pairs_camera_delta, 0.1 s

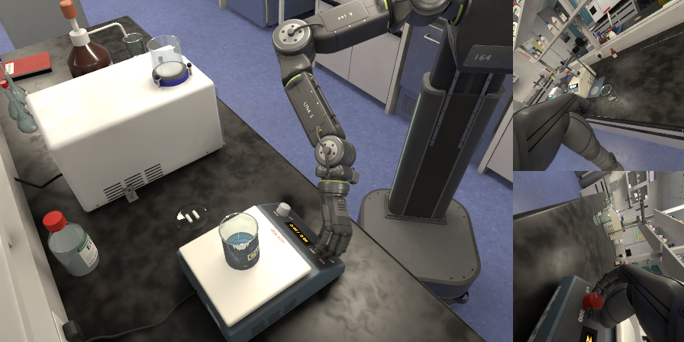R 145 164 819, -37 82 44, 36 56 -74, 20, tips 13 23 104, 18 56 105, 3 55 105, -10 51 102, -24 53 92. L 500 65 591, 5 69 72, 18 -72 67, 81, tips 13 10 103, 18 -89 104, 3 -90 105, -11 -90 102, -24 -88 86. Camera 789, -5 -69 -72

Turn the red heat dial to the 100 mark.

R: position x=+1 y=+1 z=-1 rotation rx=-7.4 ry=+16.0 rz=+8.2 grip=-15 thumb thumb_x=+1 thumb_y=+21 thumb_z=-7 index index_x=-1 index_y=-11 index_z=-3 middle middle_x=+0 middle_y=-5 middle_z=-1 ring ring_x=+0 ring_y=-1 ring_z=+0 little little_x=+0 little_y=+0 little_z=+0 | L: position x=+0 y=+0 z=+0 rotation rx=+0.0 ry=+0.0 rz=+0.0
